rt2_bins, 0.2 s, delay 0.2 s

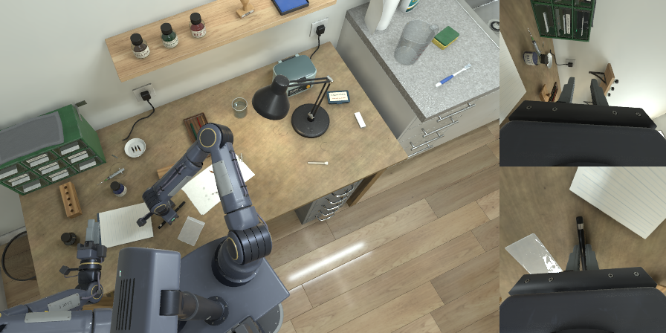R 381 -24 1, -1 1 -100, 97 23 0, 10. L 434 190 203, 87 -50 0, 1 0 100, 30. Base. Camera -122 -101 1416, 32 -20 -92, -57 -82 -2

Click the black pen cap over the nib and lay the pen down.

0 128 128 128 128 128 128 189 128 128 128 128 128 128 184 128 128 128
